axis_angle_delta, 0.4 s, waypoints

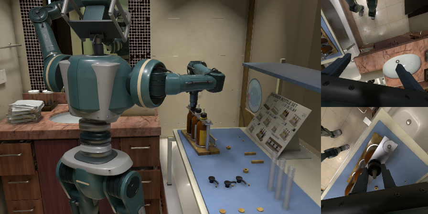R 567 -211 1060, 1 0 -100, 99 -14 1, 30. L 345 231 1414, 0 0 -100, 0 100 0, 110. Base. Camera -816 -667 1462, 87 41 -28, 43 -90 0

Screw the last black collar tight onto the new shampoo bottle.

right position: -0.1 0.2 -0.8; rotation: 0.00 0.00 -1.00 48.0; gripper: 2.2
left position: 0.1 0.0 -0.1; rotation: 0.24 0.97 0.06 0.1
base: 0.1 0.0 0.0
